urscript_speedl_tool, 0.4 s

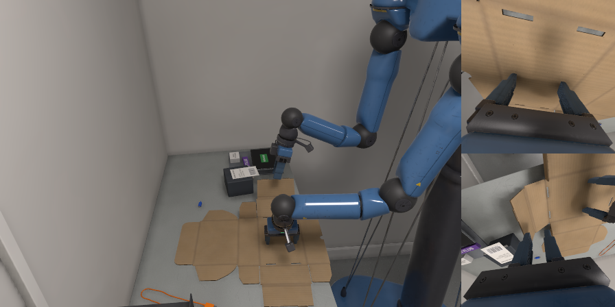R 119 720 1109, -25 97 -6, -3 -7 -100, 26. L 109 866 915, 1 93 38, -100 0 4, 84. Base. Camera 885, -4 49 87, 100 8 0

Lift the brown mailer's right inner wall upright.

speedl(in_tool([-0.002, 0.000, -0.006, 0.00, 0.00, 0.00]), a=5) # right
rq_move(182) # right
speedl(in_tool([-0.003, 0.000, -0.008, 0.00, 0.00, 0.00]), a=5) # left
rq_move(27) # left
set_base([0.000, 0.000, 0.000])
